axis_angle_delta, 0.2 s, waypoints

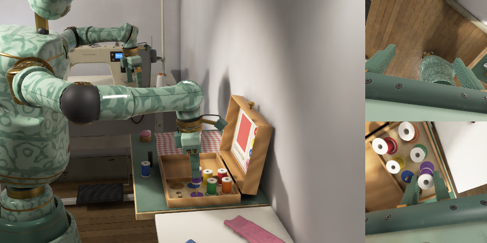R 532 -381 89, 13 -3 -99, -22 -98 0, 27. L 407 391 145, 9 3 -99, 29 -96 -1, 110. Base. Camera 327 -1482 619, 14 93 -33, 99 -15 0

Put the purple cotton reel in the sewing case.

right position: 0.0 -0.1 -0.7; rotation: -0.60 -0.74 -0.31 0.4; gripper: 2.1
left position: 0.0 0.0 0.0
